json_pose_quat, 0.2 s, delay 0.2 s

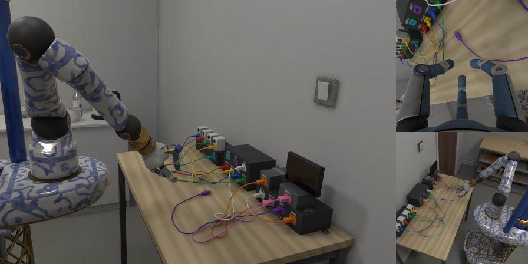R 420 -109 120, 62 25 -74, -68 -29 -67, 35, tips 0 -26 147, 23 13 147, -22 13 147. Base. Camera 99 -1050 547, 38 88 -27, 92 -39 4
{"arm": {"position": [0.420, -0.109, 0.120], "rotation": [0.297, -0.777, 0.517, -0.202], "gripper": 0.035, "thumb": [0.000, -0.026, 0.147], "index": [0.023, 0.013, 0.147], "middle": [-0.022, 0.013, 0.147]}, "base": [0.000, 0.000, 0.000]}

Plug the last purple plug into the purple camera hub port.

{"arm": {"position": [0.441, -0.097, 0.116], "rotation": [0.296, -0.764, 0.533, -0.211], "thumb": [0.000, -0.025, 0.147]}}
